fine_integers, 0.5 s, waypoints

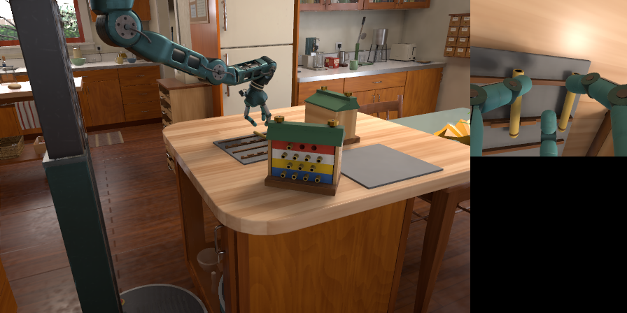R 627 203 980, 28 11 -95, 94 -25 25, 42, tips 0 -29 153, 26 15 152, -25 15 152. Base. Camera 2 -1070 1377, 34 87 -37, 93 -38 -3
62659,20332,97985,23809,18639,4522,4233,0,-2941,15266,2563,1480,15239,-2545,1470,15238,0,0,0

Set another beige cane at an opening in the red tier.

60201,16695,97015,27683,10290,1331,4246,0,-2873,15266,2592,1450,15233,-2550,1483,15233,0,0,3
